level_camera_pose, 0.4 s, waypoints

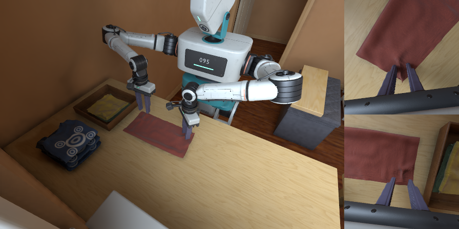R -145 633 670, -1 100 -3, -87 0 50, 37. L 68 675 538, -2 100 0, -30 -1 95, 28. Base. Camera 690, 0 71 70, 100 0 0
R464658417499600497413500550037 L517669384498600500470499595028 B500500500

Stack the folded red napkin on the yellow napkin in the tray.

R464658418499600497413500550037 L517669384498600500470499595039
